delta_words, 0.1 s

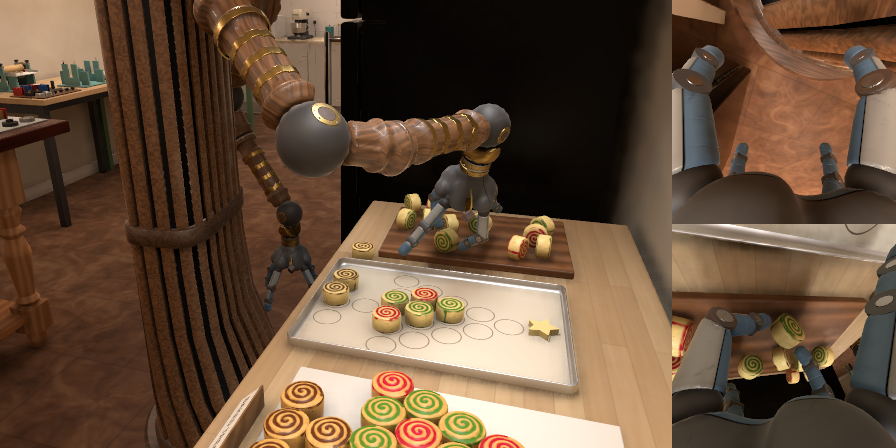R 256 497 1162, -11 93 35, -56 -35 75, 58, tips 0 -39 179, 144 0 160, 0 39 179, -143 0 160. L -150 918 1645, -1 100 0, -63 0 -77, 195, tips 0 110 179, 110 0 179, 0 -110 179, -110 0 179. Base. Camera 1442, 0 38 93, 100 0 0

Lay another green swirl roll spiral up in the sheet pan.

R left 1 down 13 away 5 tipaway 0 close 1t500500500i503500497m500500500r497500497 L right 0 B500500500
